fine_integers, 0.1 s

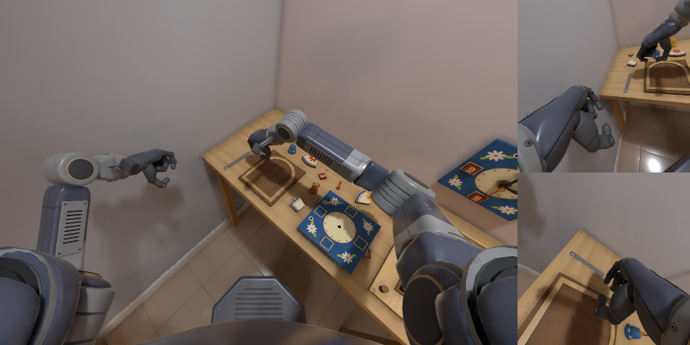R 570 -2 935, -1 0 -100, 75 66 0, 13, tips 17 27 106, 18 67 108, 7 44 75, -10 40 66, -21 40 59. L 438 268 997, 0 -34 -94, -98 16 -6, 18, tips 17 -24 107, 17 -70 107, 6 -44 74, -10 -40 66, -21 -39 59. Base. Head 0 55. Camera 106 1 1487, 57 0 -82, 0 -100 0
57012,-225,93528,-12978,-28555,36,1286,1714,2735,10627,1759,6652,10809,651,4389,7453,-999,4039,6580,-2119,3955,5907,43757,26827,99726,18565,-22163,3899,1775,1734,-2401,10671,1707,-6998,10740,604,-4355,7418,-981,-3986,6588,-2122,-3886,5941,0,0,0,-23,9586

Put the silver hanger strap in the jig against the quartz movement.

58949,3706,91425,-13020,-28592,-58,1255,1716,2765,10667,1760,6655,10804,651,4391,7465,-1004,4105,6601,-2086,3960,5919,43759,26825,99721,18559,-22157,3895,1790,1728,-2384,10678,1706,-7011,10746,603,-4317,7418,-989,-4035,6601,-2059,-3889,5947,-25,-13,-2,-30,9583
